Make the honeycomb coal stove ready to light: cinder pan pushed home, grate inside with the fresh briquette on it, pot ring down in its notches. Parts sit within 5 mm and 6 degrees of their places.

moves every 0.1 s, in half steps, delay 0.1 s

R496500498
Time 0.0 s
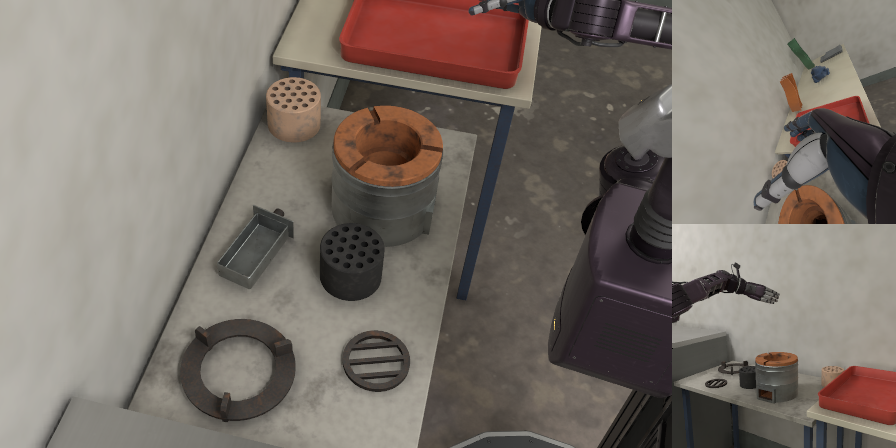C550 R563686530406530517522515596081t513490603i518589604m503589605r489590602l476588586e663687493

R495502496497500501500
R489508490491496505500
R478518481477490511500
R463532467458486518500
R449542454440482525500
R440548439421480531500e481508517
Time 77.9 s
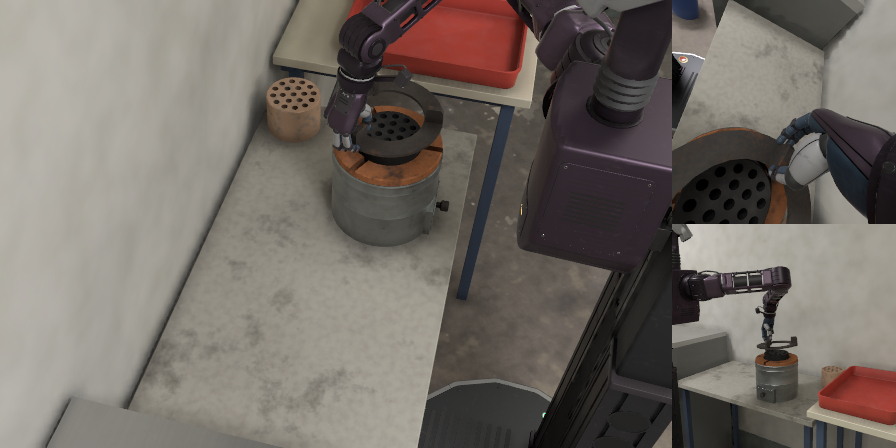C550 R518748512530589535439546435029t511520603i519561605m504562605r491536547l482535543e570672545

Re495498497
R503494495504500495500
hold
R502494496503500493500
hold
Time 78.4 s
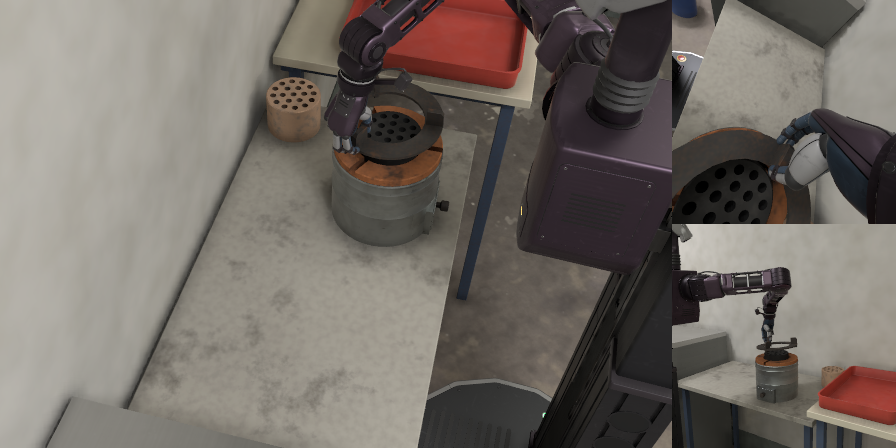C550 R518748512530589535439546436029t511520603i519561605m504562605r491536547l482535543e569672545

hold
R500494496504500495500t506537483i498477492m500475488
hold
hold
R504496497504500497500
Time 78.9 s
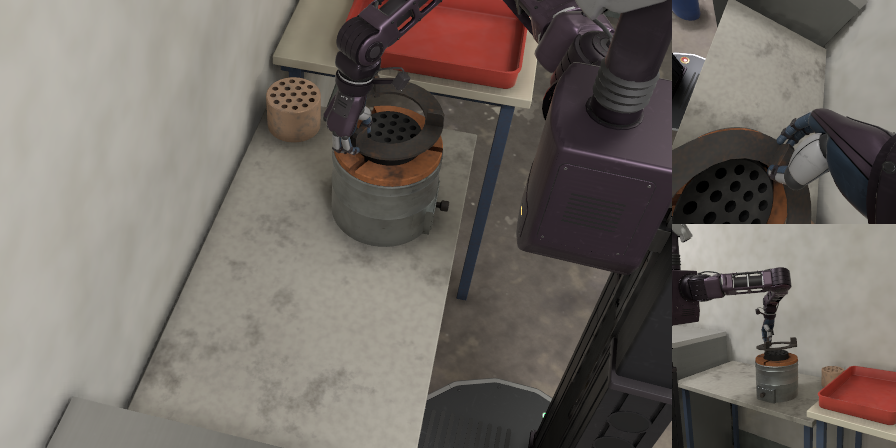C550 R518748512532588535440547436029t512520603i519561605m504562605r491536547l482535543e569672545

R504500497501500498500
R504506497497500501500
R504508497496500503500
R504508497496500503500
R504510497496500503500
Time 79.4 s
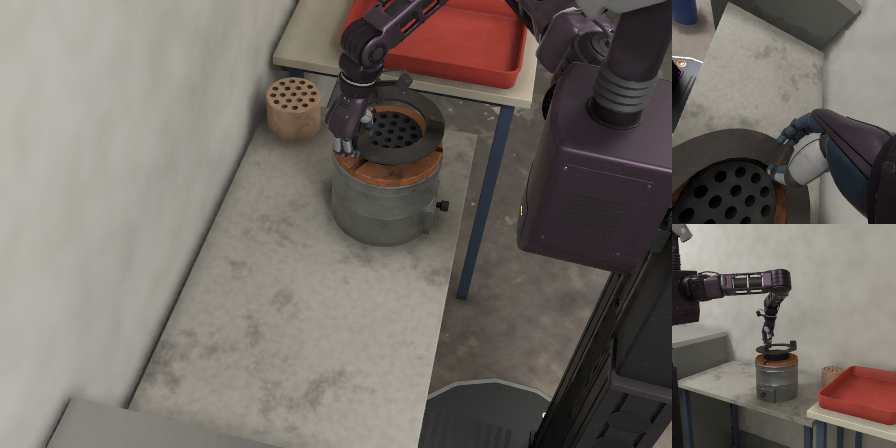C550 R518751512529591531438542434029t513519603i519561605m504562605r491536547l482535543e571674546

R504510497497500501500e507506503
R504508497499500502500t503537483e507504503
R502506496e500502500
R503504495e497500501
R501500494e496496498
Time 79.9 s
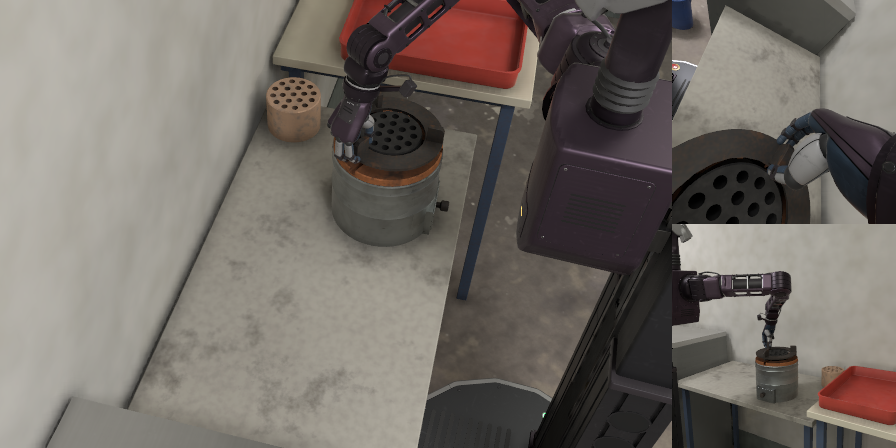C550 R519755512526593527437537432029t512519603i519561605m504562605r491536547l482535543e573677547

Re496494500
hold
hold
hold
R501494498503500495500
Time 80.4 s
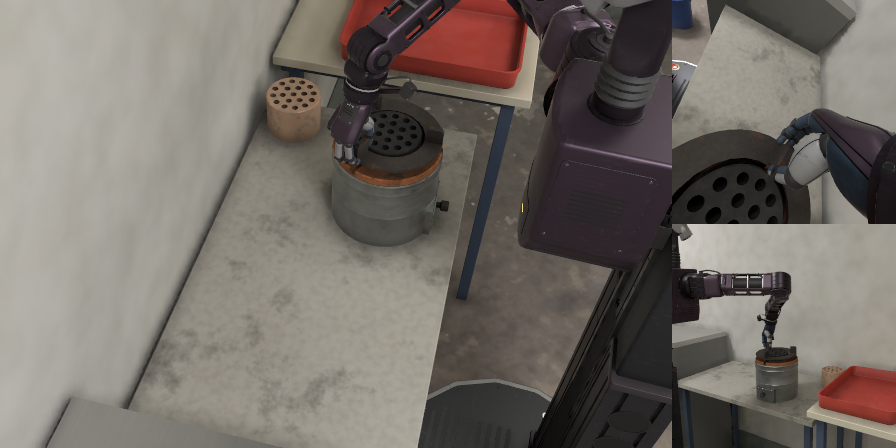C550 R519755512526593527437537432029t512519603i519561605m504562605r491536547l482535543e573677546

R501498498501498494500
R501502498
R499504497502498496500
R500504496
R502506496
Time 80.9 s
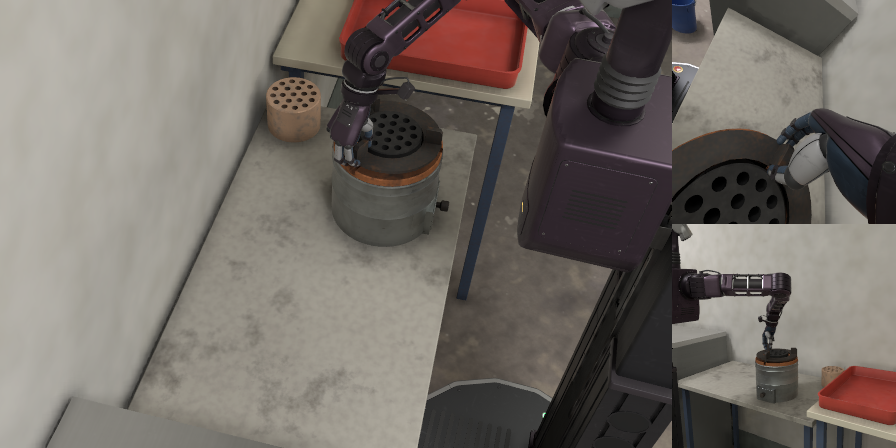C550 R519757512527593525438536430029t512519603i519560605m504562605r491536547l482535543e572678546

R502506496
R502504496
R502494496
R501492498
hold
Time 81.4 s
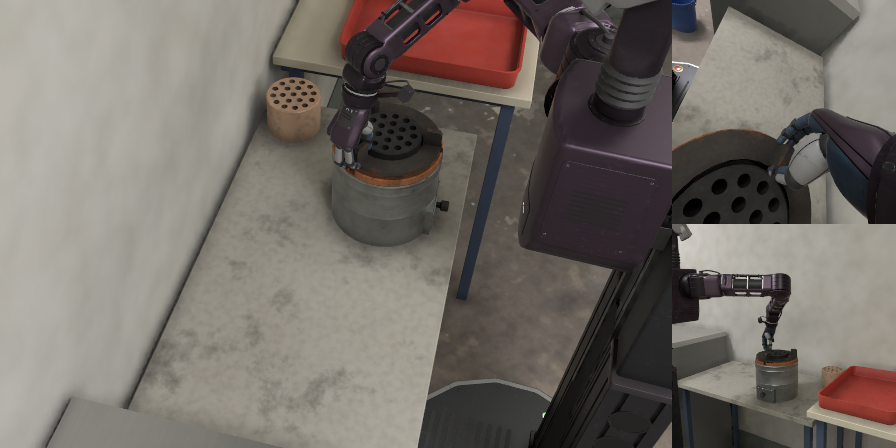C550 R519758512527593525438537431029t511519603i519560605m504562605r491536547l482535543e572679546

hold
hold
hold
R502498496500500500500t501524492i499486496m501484494
Rt500504499i500497499m500497499
Rt500498500i500502500m500502500
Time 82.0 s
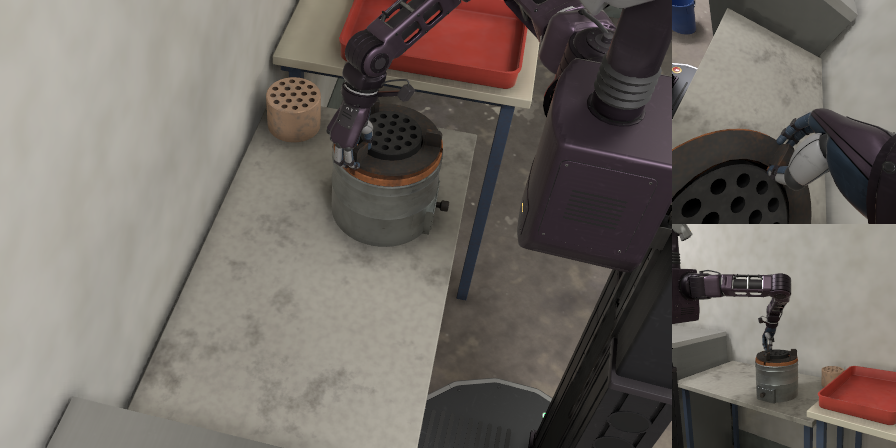C550 R519758512526593524438535430029t512519603i519560605m504562605r491536547l482535543e572679546

Rt500496500i500504500m499504500
Rt501490500i500508500m500508500r500499501l500499501
Rt501488500i500512500m501511500r500499504l500500502
Rt501492501i500506501m501505500r500499503l500499503
Rt501497501i500502500m501501500r500499505l501498505
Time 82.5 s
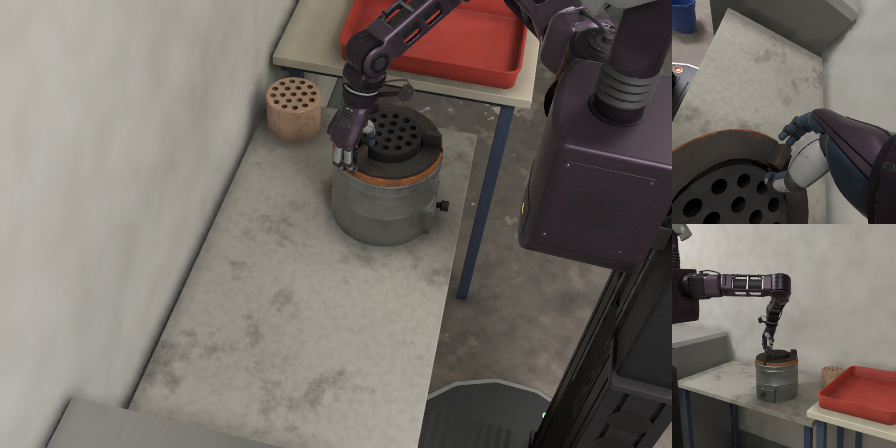C550 R519758512527593525438536430050t512509604i519571605m504571605r491535549l481535544e572679546

Rr500499504
R501500498m501499500r500499504l500500502
R501492498l500500501
R501472498r500500502l500500501
R501448498
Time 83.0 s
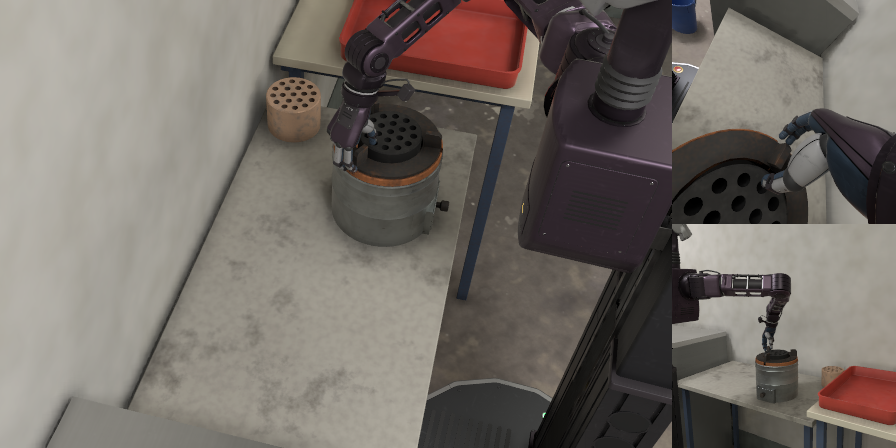C550 R519757512527593525438536430050t513508605i519570605m505571605r491534555l482533549e572678546

R504430497
R511418494l500500501
R528412491
R545416488
R557426487e557478509
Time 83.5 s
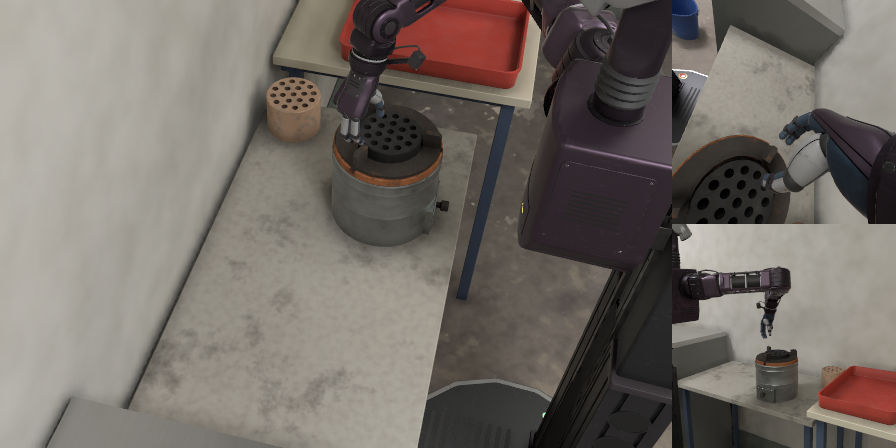C550 R523738511526593525438536430050t513508605i519570605m505571605r492534556l482533550e579673548

R555438486
R545454488
R528470491
R514486493
hold
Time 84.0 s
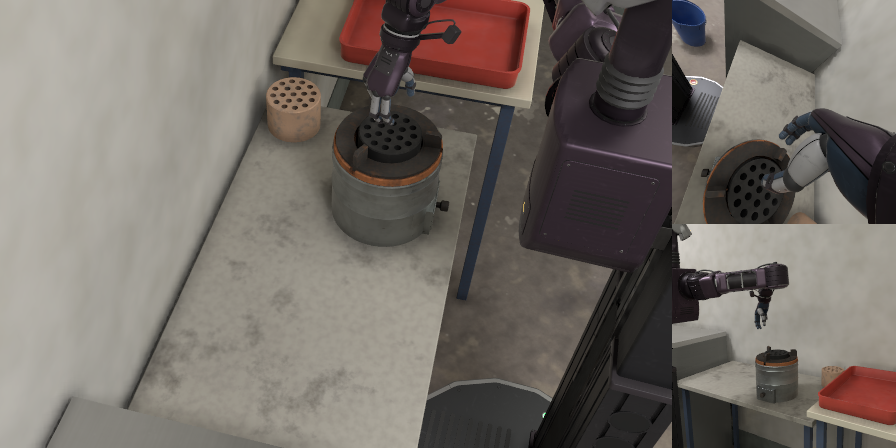C550 R533726509526593525438536430050t513508605i519570605m505571605r492534556l482533550e590670550

hold
hold
hold
hold
hold
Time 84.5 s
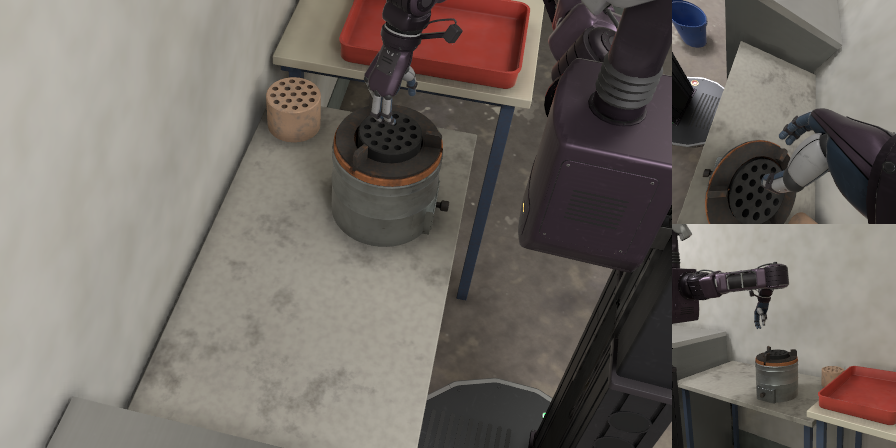C550 R534725509527593525438536430050t513508605i519570605m505571605r492534556l482533550e591670550

R499498497
hold
hold
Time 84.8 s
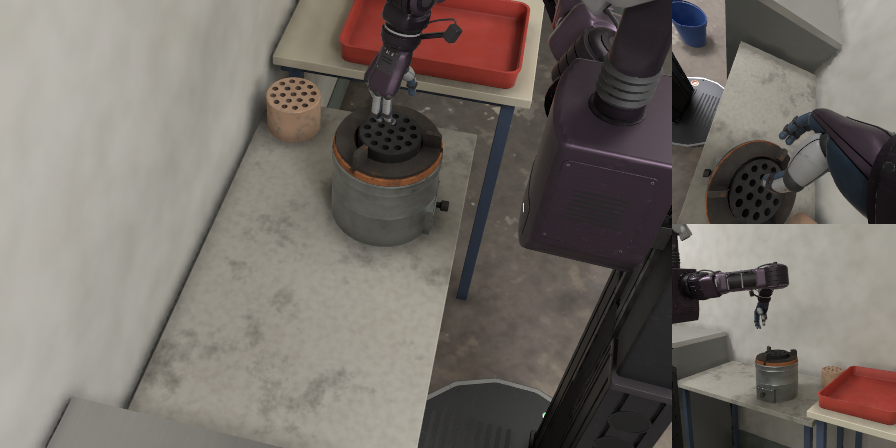C550 R534725509527593525438536430050t513508605i519570605m505571605r492534556l482533550e591670550

R499500497
hold
hold
hold
hold
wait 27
done
